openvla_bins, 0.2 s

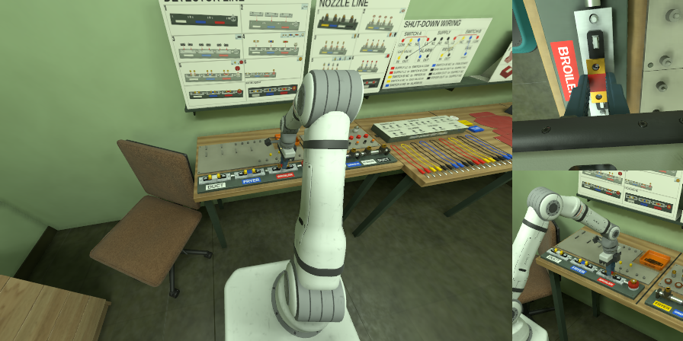R 136 -29 847, 0 69 72, -19 -71 68, 19. Camera 627, 0 -69 -72

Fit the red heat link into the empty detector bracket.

128 132 132 128 128 128 0
